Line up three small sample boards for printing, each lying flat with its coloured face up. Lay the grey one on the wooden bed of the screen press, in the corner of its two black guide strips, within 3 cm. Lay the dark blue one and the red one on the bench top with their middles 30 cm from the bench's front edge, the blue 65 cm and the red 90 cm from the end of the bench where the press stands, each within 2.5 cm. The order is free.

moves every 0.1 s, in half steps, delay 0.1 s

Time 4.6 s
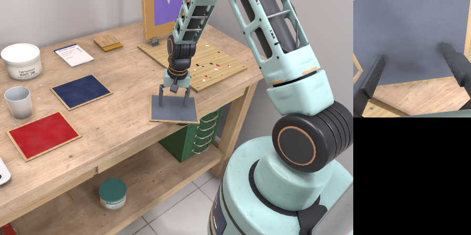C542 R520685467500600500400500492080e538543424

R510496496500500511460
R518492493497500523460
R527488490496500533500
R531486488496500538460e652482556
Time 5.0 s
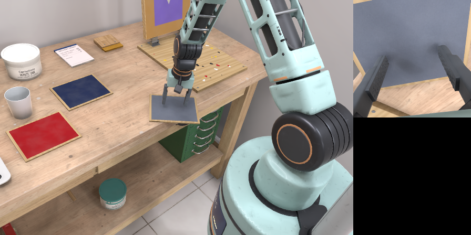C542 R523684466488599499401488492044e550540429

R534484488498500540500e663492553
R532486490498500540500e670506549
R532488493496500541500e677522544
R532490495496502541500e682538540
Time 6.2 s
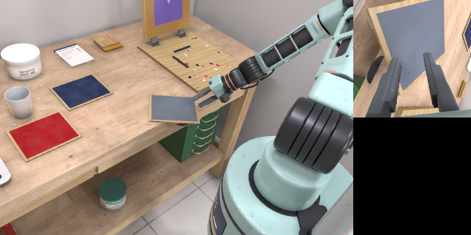C542 R539681464424565495435424495029e632564440

R523510503496500544500
R518516501496500544500
R517518500496502544500
R513520501496502544500
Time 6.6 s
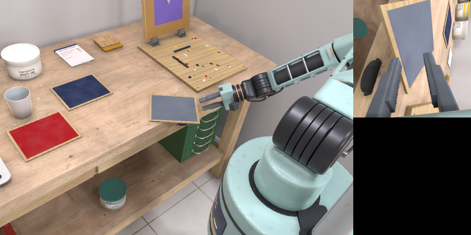C542 R543683464408539494461408497029e653590435

R510520501496500544500
R501520501495500542500
R493520499496500541500
R480516497496500535500
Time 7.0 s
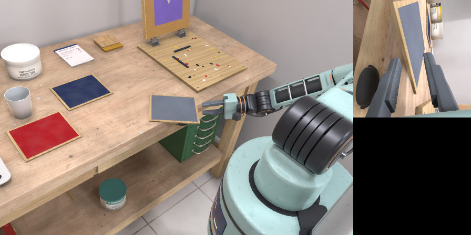C542 R544686465402517494483401499029e658607432

R465510496497500525500
R455506498499500516500
R453502496500502508500
R466500498
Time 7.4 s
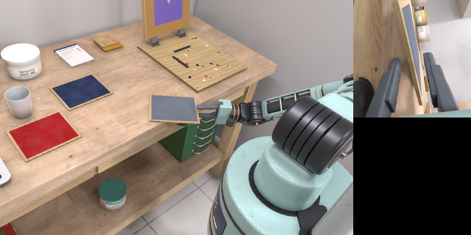C542 R536688464400501494499400500029e656624432

R482498499500500503500
R493498499
hold
hold
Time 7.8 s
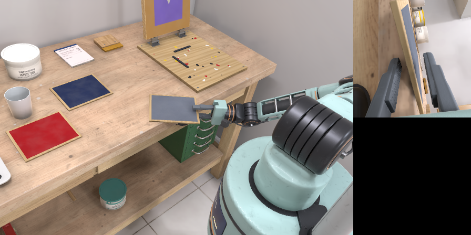C542 R534688464400500494500400500029e655625432

R500500500500500500471
hold
hold
hold
hold
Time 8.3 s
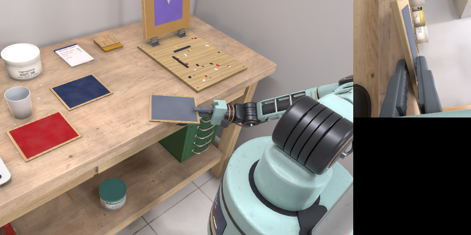C542 R534688464400500494500400500005e655626432

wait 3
R500484500
R500466500500502500500
R506450508500506500500
R514448520500512500500
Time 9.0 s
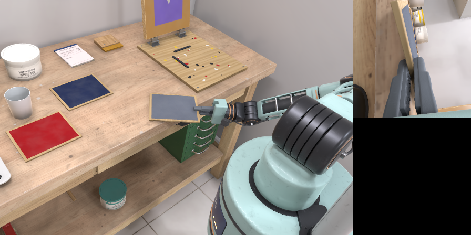C542 R534685464400500495500400500005e657622431

R535462545500524500500
R552482567500534500500
R562496580500542503500
R566500584500544503500
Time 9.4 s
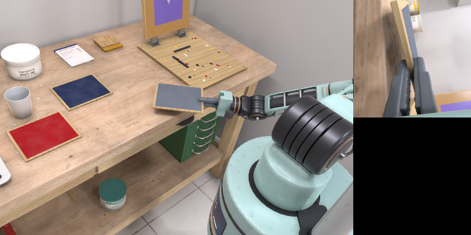C542 R539679471400501507499400500005e662621426

R566500584499544501500
R568500583500544500500
R565502580500544500500
R565502574501544501500e520564433
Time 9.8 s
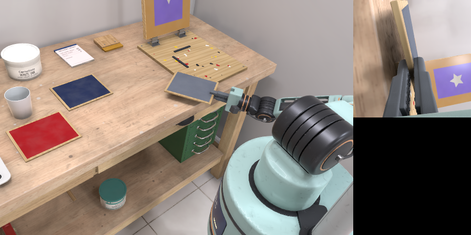C542 R551679486406500533500400500005e669628415

R566502573501542501500e513552446
R572504575500540500500e508538460
R582508582500540500500e505524474
R589510584500540500500e503516483
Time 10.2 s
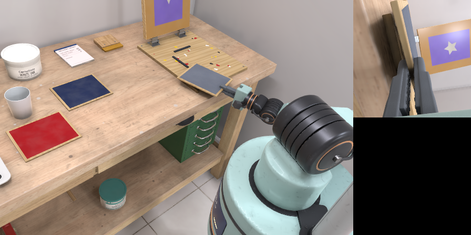C542 R563680499418500557500400500005e671637405

R579512568500534500500e500512492
R557514547500526500500e499510496
R533518526e496506504
R516518513e494498511
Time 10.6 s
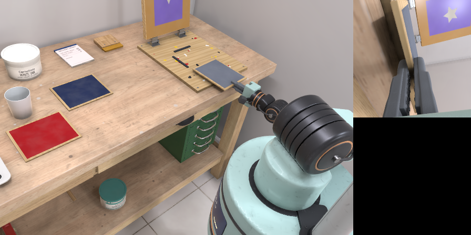C542 R578683512432500574500400500005e672640403

R506512506e496494513
Re497496509
hold
hold
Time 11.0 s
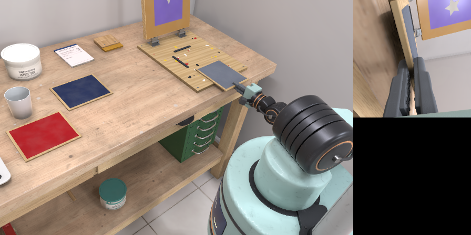C542 R579685514433500574500400500005e671639405

R500500500500500500510
hold
hold
hold
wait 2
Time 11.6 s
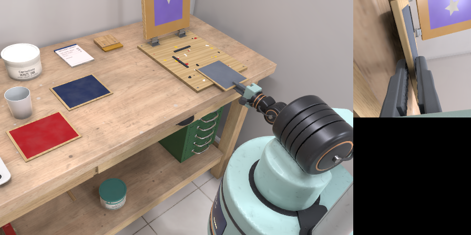C542 R579685514433500574500400500015e671639405

R501502499
R510502490e506480503
R520500477e513460501
R531494466500498494500e521432501
R535484459500494489500e524412501
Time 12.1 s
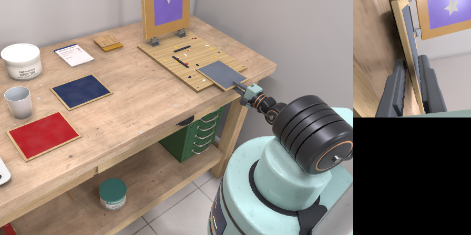C542 R580685512433500574500400500016e672636405

R525472469501488479500e517394514
R510464481504482470500
R498458493505480466500
R496458496504478465500
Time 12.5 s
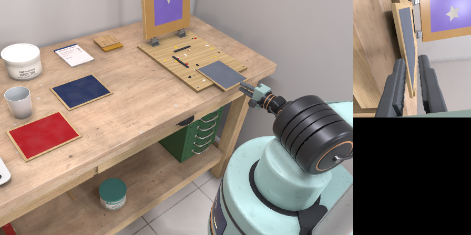C542 R585680506428508569486401498016e675614408

R496458496504480465500
R496460496504480467500
R497468497504484473500
R499476499503488480500
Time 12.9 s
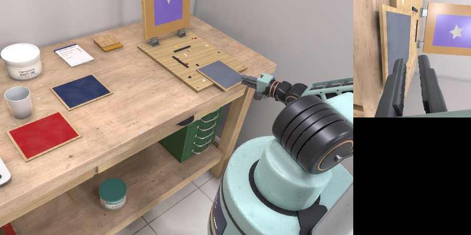C542 R584673505424523560466406493016e672595413

hold
hold
hold
hold
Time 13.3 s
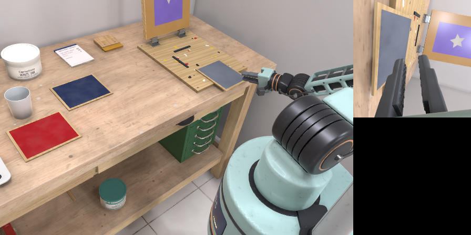C542 R584671505423527558461408491016e671590414

R499498501501498496540
R497496503501494490540
R493494507503488480540
R490494510502484472540
R487496513504480467540
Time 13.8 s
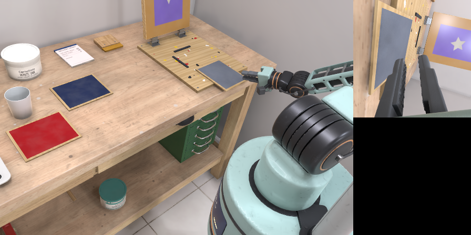C542 R583670506423531555456411489016e669587416

R486496514504480465540
R485498516504478462525
R483498517504478462500
R485502521504478462500
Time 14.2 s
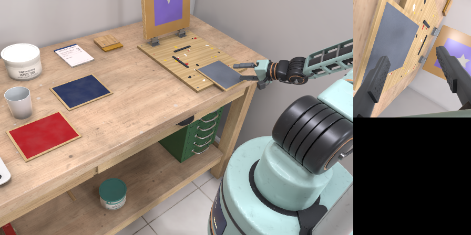C542 R581670508425546547440422480074e658573424

R483504523505478463500
R483506526505478463500
R482508524504478462500
R483512526504478462500
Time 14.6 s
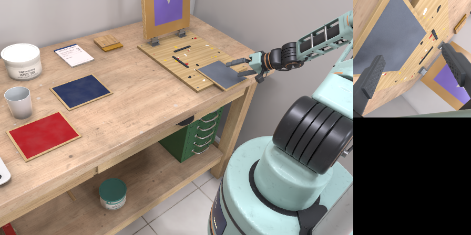C542 R577671513432564537426441468080e638560434

R483514526505478460500
R485514527505480460500
R486514526504480462500
R486516523505478463500
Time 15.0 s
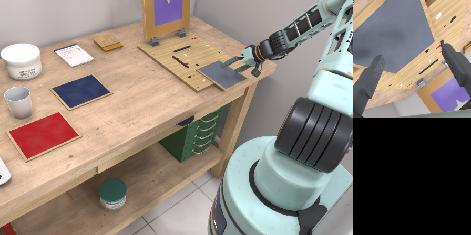C542 R575673517443576531420458457080e625555439

R488518524505478463500
R489520523504478462500
R489520526504480462500
R490520524505480463500
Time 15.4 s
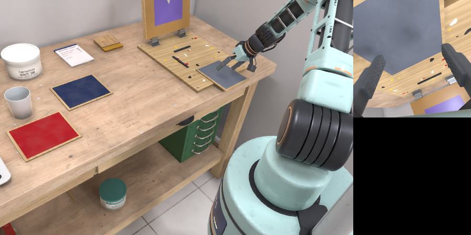C542 R573677522460588526420480444080e603552445

R492518523504480465500
R495514517504484470500
R493508513503488480500
R497504506503494489500
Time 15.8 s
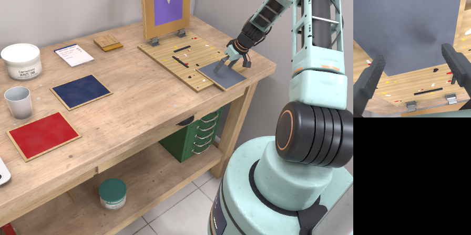C542 R571680526476594524424497435080e589554447

hold
hold
hold
hold
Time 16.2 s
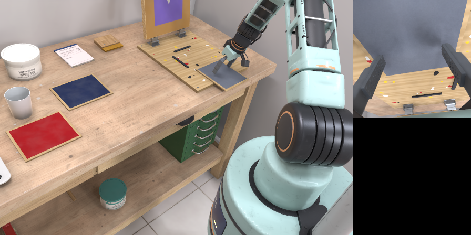C542 R571680526479595525425500433080e587554447

R500514500
R500528500
R496530504
R486520514
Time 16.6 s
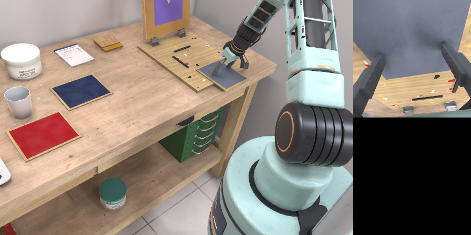C542 R571683526479595525425500434080e587555448

R465510539
R443510562
R423510582
R412510587
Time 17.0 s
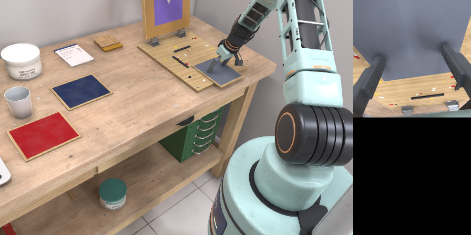C542 R565684534478594524425500433079e583560451

R406510590500500500500
R406510585
R422510566
R440510545
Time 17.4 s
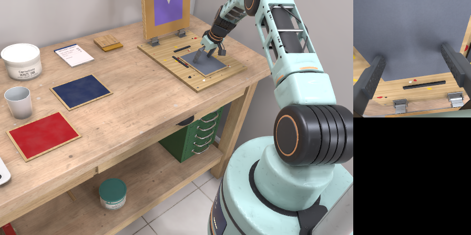C542 R549684549478595524425500434079e571573455

R465510524
R482510510
hold
hold
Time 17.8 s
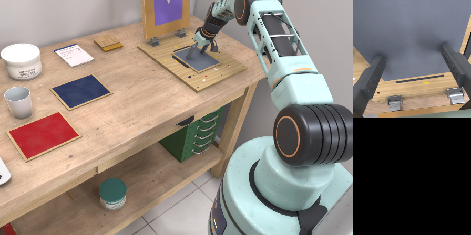C542 R544684553478595524425500434078e567581457

R491494497
R483476492
R459454474499500499500
R437442456
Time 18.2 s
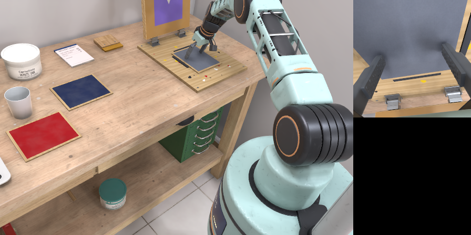C542 R541680552479595524425500434080e565577456

R413456437497500497500
R399478429
R392494425497500497500
R389498422497500497500
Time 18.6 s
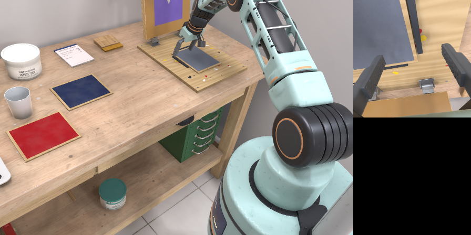C542 R526675542480595523425500434080e557569451

R389500422497500497500
R389500422497500497500
R390500424
R389500422497500497500
